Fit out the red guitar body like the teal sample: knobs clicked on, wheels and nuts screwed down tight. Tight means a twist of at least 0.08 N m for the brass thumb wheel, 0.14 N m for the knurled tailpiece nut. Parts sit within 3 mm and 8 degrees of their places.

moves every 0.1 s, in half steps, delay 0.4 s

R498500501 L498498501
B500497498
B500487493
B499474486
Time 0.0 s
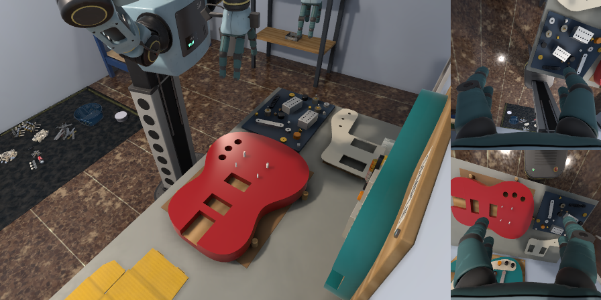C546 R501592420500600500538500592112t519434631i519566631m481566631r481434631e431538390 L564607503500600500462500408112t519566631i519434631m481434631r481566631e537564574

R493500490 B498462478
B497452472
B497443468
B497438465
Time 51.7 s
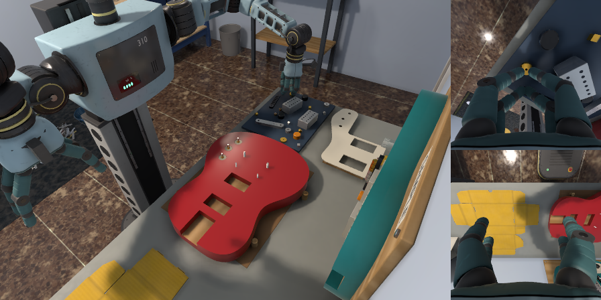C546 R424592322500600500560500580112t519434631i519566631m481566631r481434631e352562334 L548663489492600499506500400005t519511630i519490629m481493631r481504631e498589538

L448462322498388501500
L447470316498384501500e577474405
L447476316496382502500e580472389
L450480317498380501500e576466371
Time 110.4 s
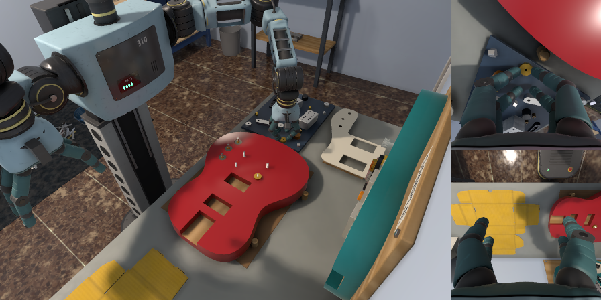C546 R424592322500600500560500580112t519434631i519566631m481566631r481434631e352562334 L536666430501600508400500508014t519515631i519485631m481487631r481513631e523587497

Lt500492498i500510498m500507496r500493496
Li500509498
Lt500495498i500508497m500507496r500493496
Lt500496498i500509497m500508496r500492496
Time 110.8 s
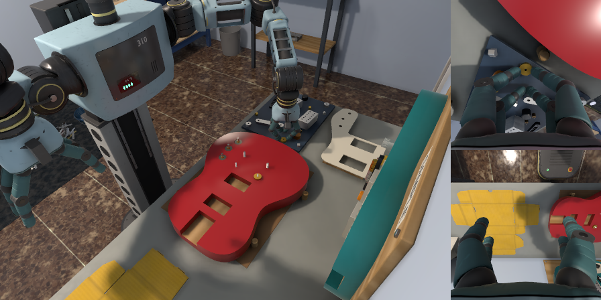C546 R424592322500600500560500580112t519434631i519566631m481566631r481434631e352562334 L536666430501600508400500508014t519515631i519485630m481493632r481507632e523587497

Lt500495498i500510496m500510495r500490495
Lt500494498i500511496m500511495r500489495
Lt500493497i500512495m500512494r500488494
Lt500492496i500513494m500513493r500487493
hold
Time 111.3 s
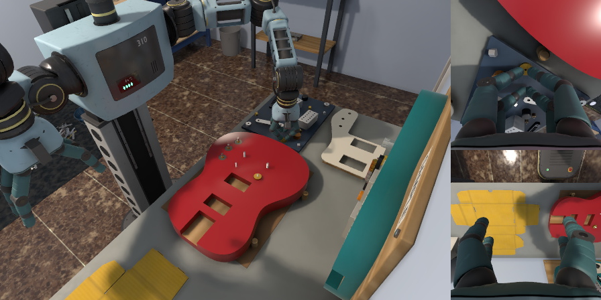C546 R424592322500600500560500580112t519434631i519566631m481566631r481434631e352562334 L536665430501600508400501508004t518510630i519489630m481494630r481506630e523587497

hold
L499492503
L498480501
L495458498500490500500
L487442495500476500500
L471436482500442500500
L455442471500408500500
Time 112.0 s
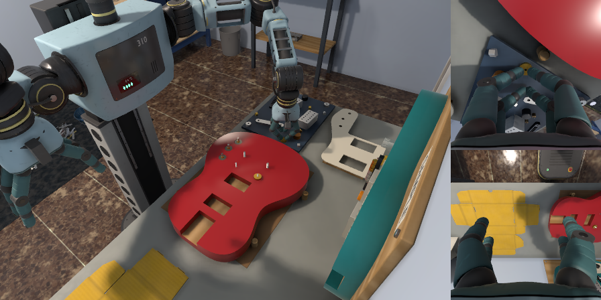C546 R424592322500600500560500580112t519434631i519566631m481566631r481434631e352562334 L536665430501600508400500508004t518510630i519489630m481494630r481506630e523587497

L441452457500380500500
L436462451500364500500e505486465
L436470444500356500500e505486459
L437476442500354500500e504484457
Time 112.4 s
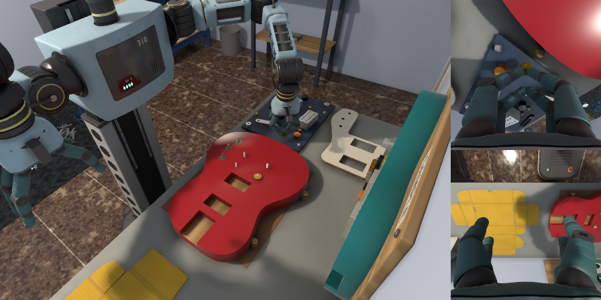C546 R424592322500600500560500580112t519434631i519566631m481566631r481434631e352562334 L534657428500600508400500491004t518510630i519489630m481494630r481506630e523584497

L441480440498352501500
L444482439498352501500
L450484436498352501500
L452486437498352501500
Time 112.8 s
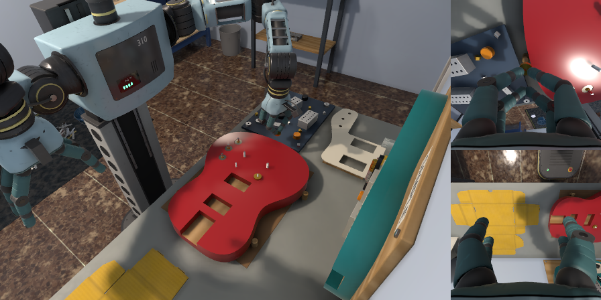C546 R424592322500600500560500580112t519434631i519566631m481566631r481434631e352562334 L524651420495600506432501427004t518510630i519489630m481494630r481506630e524582491

L456488436498352501500
L461490438498352501500e497488451
L465494441498352501500e495486446
L468494444498352501500e493482447
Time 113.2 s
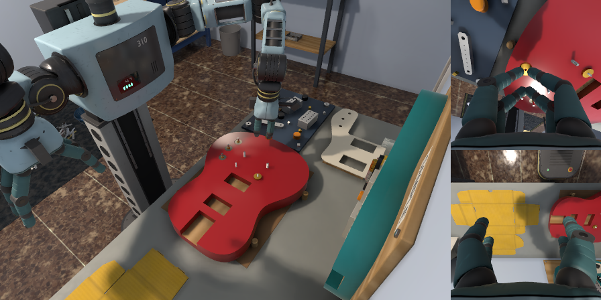C546 R424592322500600500560500580112t519434631i519566631m481566631r481434631e352562334 L516648411492600501496500400004t518510630i519489630m481494630r481506630e524581486

L471496447498352501500
L474498452498352501500
L473502457498352501500
L473506461499354498500
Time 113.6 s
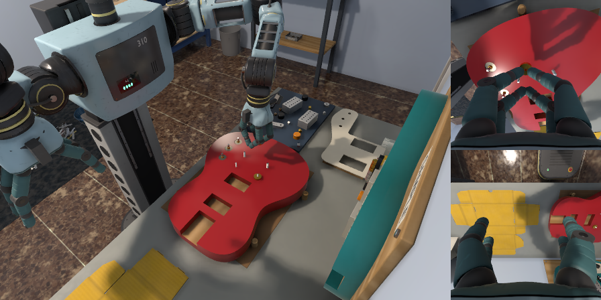C546 R424592322500600500560500580112t519434631i519566631m481566631r481434631e352562334 L510647400494600494570500428004t518510630i519489630m481494630r481506630e524579478

L474508468499364498500
L476512473497378499500e485492452
L482518482497406499500
L486520488498432501500
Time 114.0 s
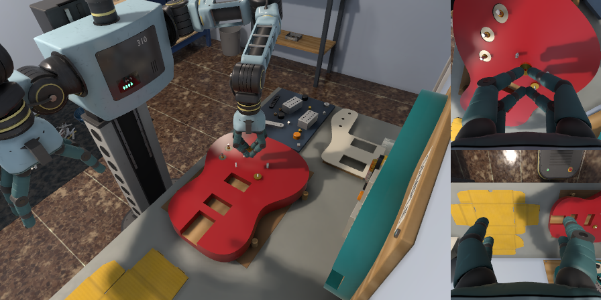C546 R424592322500600500560500580112t519434631i519566631m481566631r481434631e352562334 L505647391501600492599500511004t518510630i519489630m481494630r481506630e522577468

L492516497498460501500
hold
hold
hold
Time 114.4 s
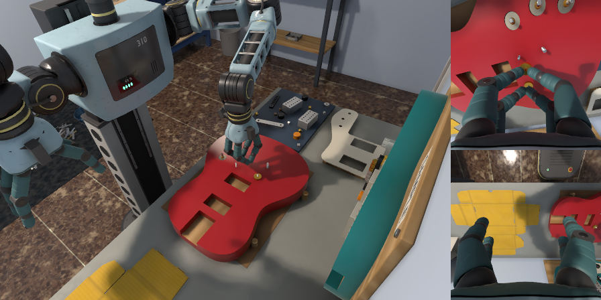C546 R423592322500600500560500580112t519434631i519566631m481566631r481434631e352562334 L502649387507600494576499565004t518510630i519489630m481494630r481506630e520576462

hold
hold
hold
hold
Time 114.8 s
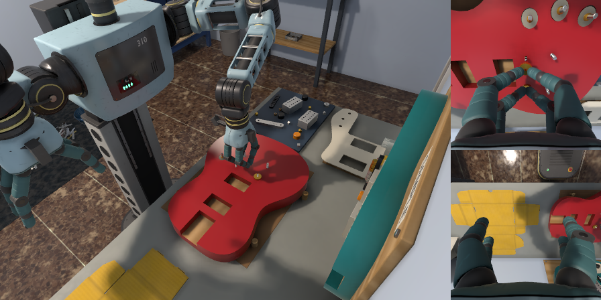C546 R424592322500600500560500580112t519434631i519566631m481566631r481434631e352562334 L501651386507600494564500577004t518510630i519489630m481494630r481506630e519577460

L494500507
L491502510
L488504512
L489504511
L493504509
hold
L498504505
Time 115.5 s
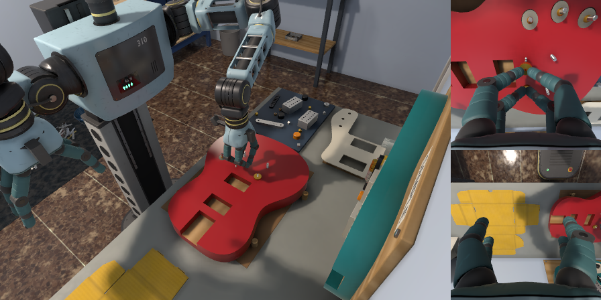C546 R424592322500600500560500580112t519434631i519566631m481566631r481434631e352562334 L500651387507600494564500577004t518510630i519489630m481494630r481506630e520577460

L499504503
L499506503
L499508503
L499508503
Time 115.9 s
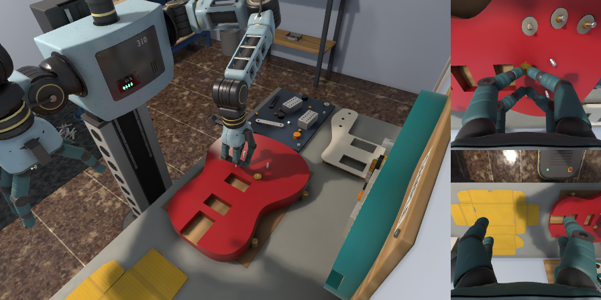C546 R424592322500600500560500580112t519434631i519566631m481566631r481434631e352562334 L499652388507600494564500577004t518510630i519489630m481494630r481506630e520577461

L499508503
hold
hold
hold
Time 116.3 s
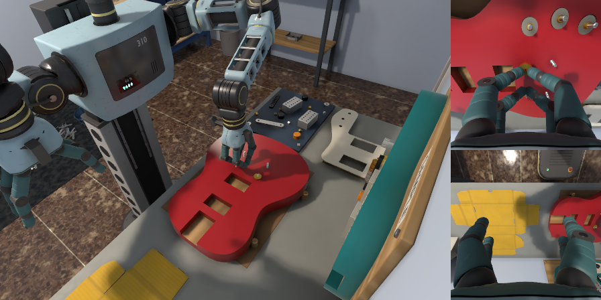C546 R424592322500600500560500580112t519434631i519566631m481566631r481434631e352562334 L499653388507600494564500577004t518510630i519489630m481494630r481506630e520577461

hold
L499506503
L499512503
L499518503
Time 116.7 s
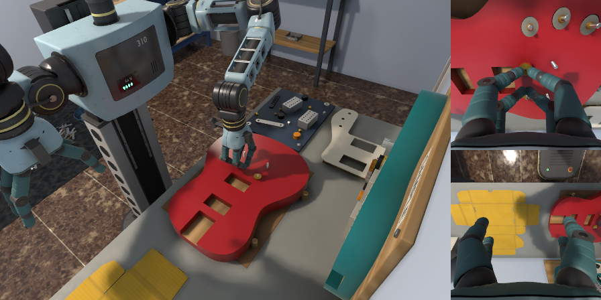C546 R424592322500600500560500580112t519434631i519566631m481566631r481434631e352562334 L499654388507600494564500577004t518510630i519489630m481494630r481506630e520578460

L501518502500504500500
L498514501500522500500
L495506498500548500500
L490506496500582500500
L487506495500612500500
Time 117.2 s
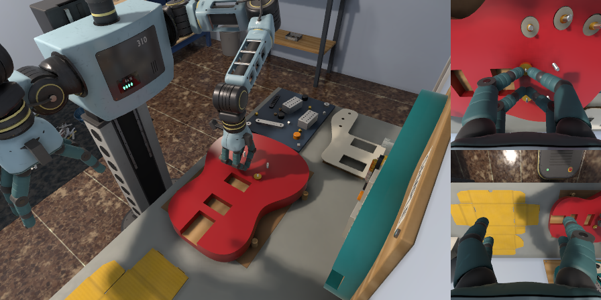C546 R424592322500600500560500580112t519434631i519566631m481566631r481434631e352562334 L499656388507600494564500577004t518510630i519490630m481494630r481506630e520579460

L483506496500632500500
L480506500500642500500
L479506502498646501500e502506504
L479506507498646501500
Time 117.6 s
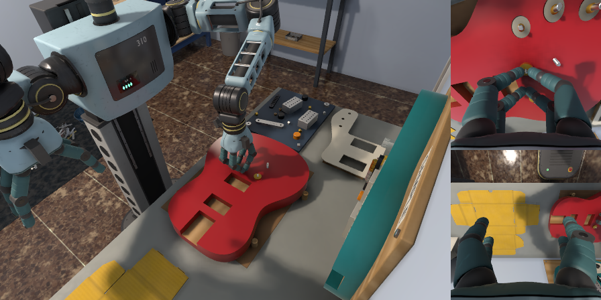C546 R423592322500600500560500580112t519434631i519566631m481566631r481434631e352562334 L498656387505600493587500549004t518510630i519490630m481494630r481506630e520580460

L480506510498646501500
L482506514500646500500
L485506517500646500500
L489506520501646502500
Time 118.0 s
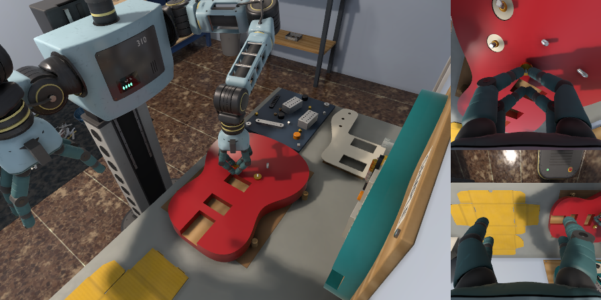C546 R423592322500600500560500580112t519434631i519566631m481566631r481434631e352562334 L495656386499600492599500484004t518510630i519490630m481494630r481506630e520581460

L491506521499646503500
L497504523499646503500
L501504523499646503500
L503504523501646502500e499500498
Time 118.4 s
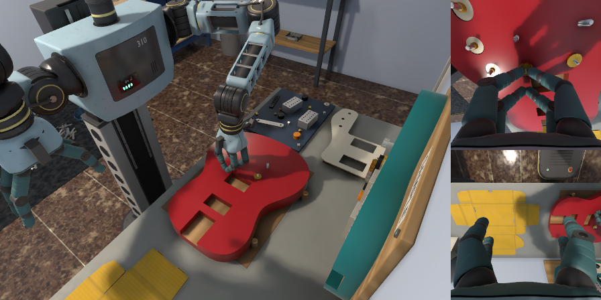C546 R423592322500600500560500580112t519434631i519566631m481566631r481434631e352562334 L492656388493600496549500413004t518510630i519490630m481494630r481506630e520583461

L507504521501646502500
L510504520501648502500
L514504518501648502500
L517504515501644502500
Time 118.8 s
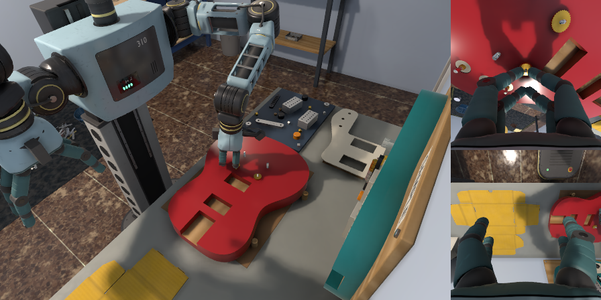C546 R423592322500600500560500580112t519434631i519566631m481566631r481434631e352562334 L491656392492600503472500404004t518510630i519490630m481494630r481506630e520584461

L515504511501624502500
L514504507501600502500
L509504505500564500500
hold
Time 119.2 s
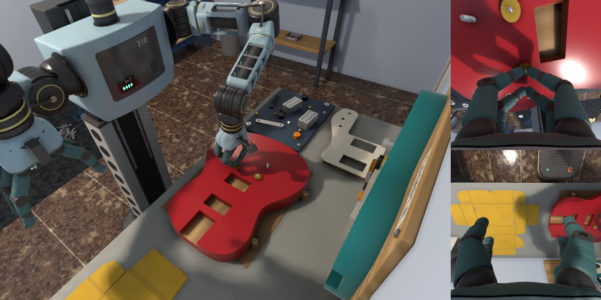C546 R423592322500600500560500580112t519434631i519566631m481566631r481434631e352562334 L493656394496600508417501444004t518510630i519489630m481494630r481506630e520583460

hold
L499504503501504502500
hold
hold
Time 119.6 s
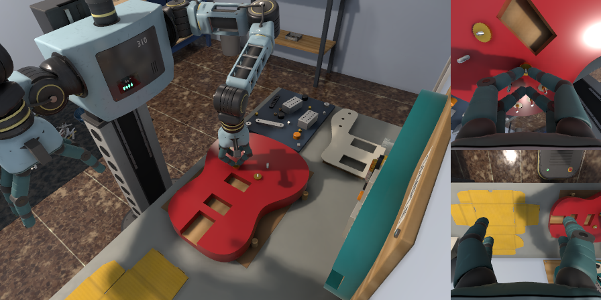C546 R423592322500600500560500580112t519434631i519566631m481566631r481434631e352562334 L495656395500600509400500493004t518510630i519490630m481494630r481506630e520584460

hold
L499502503t500493497i500512495m500511494r500489494
L499500503t500498499i500505498m500503498r500497498
L500498504t500503501i500498501m500494501r500506501
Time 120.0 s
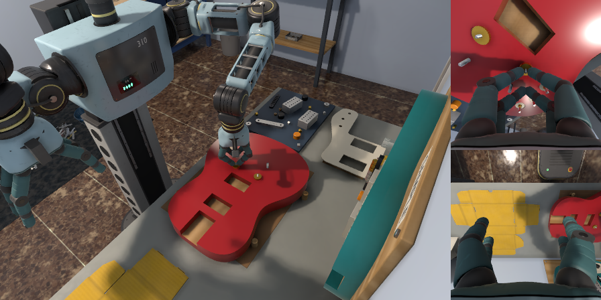C546 R424592322500600500560500580112t519434631i519566631m481566631r481434631e352562334 L495656395500600509400500496004t518510630i519490630m481494630r481506630e520584460

L499496503500496500500t500505501i500495501m500490501r500510501
L497496503500478500500t500506502i500494502
L493496503500454500500i500494501
L487498501500420500500t500501500i500498500e500496500
L484498498500390500500e499494498
L484500492499370498500
L485500489499362498500
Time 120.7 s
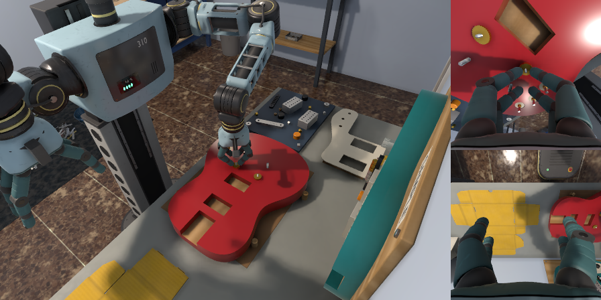C546 R424592322500600500560500580112t519434631i519566631m481566631r481434631e352562334 L495656395500600509400500493012t518514631i519486631m481487631r481513631e520584460

L488500486500360500500
L489498485500358500500
L493498483500358500500
L497500482500358500500
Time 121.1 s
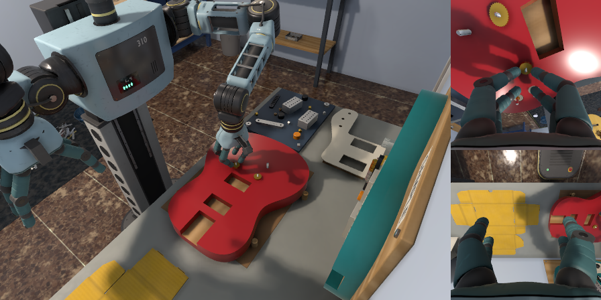C546 R424592322500600500560500580112t519434631i519566631m481566631r481434631e352562334 L493656394495600507422500437015t518515631i519484631m481484631r481516631e520583460

L501500482499358498500
L506500482499358498500e498492496
L509498485499358498500e498488496
L512498486498358501500e500488500
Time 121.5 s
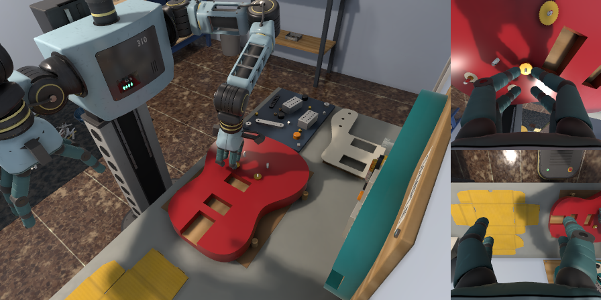C546 R424592322500600500560500580112t519434631i519566631m481566631r481434631e352562334 L491656391492600502479501402015t518515631i519484631m481484631r481516631e520583461

L515498489498358501500e497486499
L518500492498358501500e498488501
L520500496500358500500
L520498500500358500500
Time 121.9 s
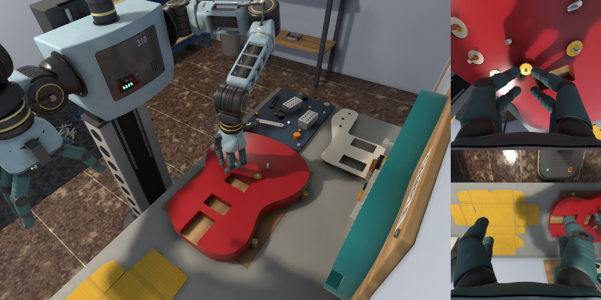C546 R424592322500600500560500580112t519434631i519566631m481566631r481434631e352562334 L492656388494600495562500421015t518515631i519484631m481484631r481516631e520582460

L519500505500358500500
L518498508499362498500
L516498508499380498500
L512498508500404500500
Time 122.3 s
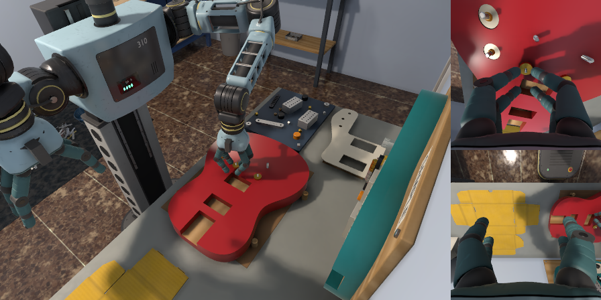C546 R424592322500600500560500580112t519434631i519566631m481566631r481434631e352562334 L495656386499600492599500487015t518515631i519484631m481484631r481516631e520580460

L508500508500440500500
L502500506500468500500
hold
hold
